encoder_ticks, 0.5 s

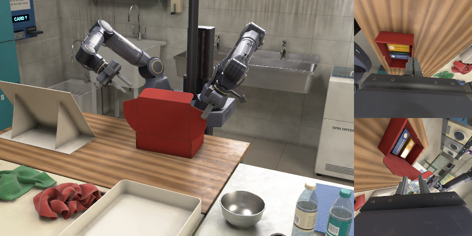R joints 25 40 41 75 10 75 -39, 523 -87 268, -12 81 -58, -68 36 64, 29. L joints 24 32 18 72 -1 77 -97, 534 272 204, 2 -48 -88, 100 5 0, 2. Torso joints 487. Base. Camera 1903 727 751, -86 -36 -36, -39 92 2
2332,2508,2519,2898,2161,2899,1606,29,2325,2415,2251,2872,2040,2919,950,2,487,0,0,2048

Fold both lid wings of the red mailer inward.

2266,2497,2516,2852,1973,2920,1399,29,2325,2415,2251,2871,2041,2920,950,0,487,0,0,2048
